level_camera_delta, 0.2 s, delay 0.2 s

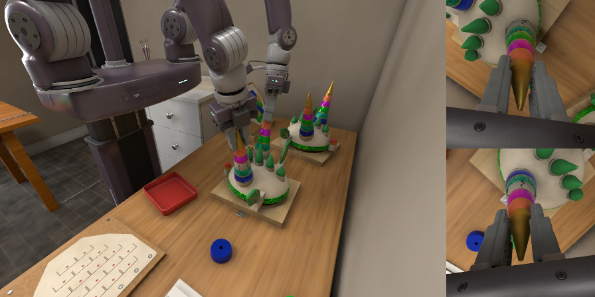R 32 255 454, 13 97 22, 90 -21 38, 24. L 136 254 616, -14 96 -22, 16 24 96, 24. Base. Camera 1251, -1 51 86, 100 3 0

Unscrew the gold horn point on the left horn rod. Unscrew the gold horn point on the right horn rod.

R501500497484390474490 L502500500517390524476 B500500500
